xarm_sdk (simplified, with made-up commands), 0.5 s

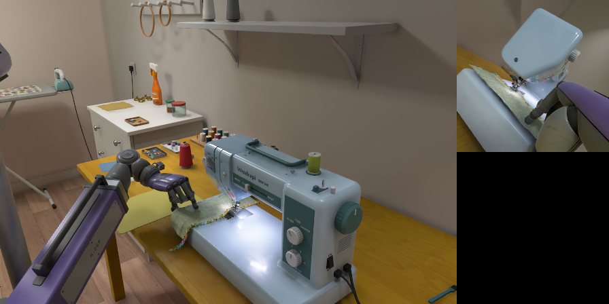R 349 357 66, 50 -29 -82, 70 -42 58, 46, tips 15 -13 121, 21 59 122, 6 36 87, -8 31 78, -18 32 70. Camera 467 -530 579, -1 93 -37, 100 0 -2
arm.set_servo_cartesian([348.7, 356.8, 65.8, 144.8, -0.2, 59.4])
arm.set_gripper_position(420)
arm.move_thumb(14.7, -13.5, 121.0)
arm.move_index(20.7, 58.6, 122.0)
arm.move_middle(5.8, 36.4, 86.7)
arm.move_ring(-8.4, 31.2, 78.4)
arm.move_little(-18.3, 32.3, 70.2)

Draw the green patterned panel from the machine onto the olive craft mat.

arm.set_servo_cartesian([334.4, 378.5, 65.0, 144.9, -0.2, 59.4])
arm.set_gripper_position(422)
arm.move_thumb(14.7, -13.7, 121.0)
arm.move_index(21.0, 59.0, 122.7)
arm.move_middle(5.8, 36.5, 86.9)
arm.move_ring(-8.5, 31.5, 78.1)
arm.move_little(-17.3, 32.0, 70.0)
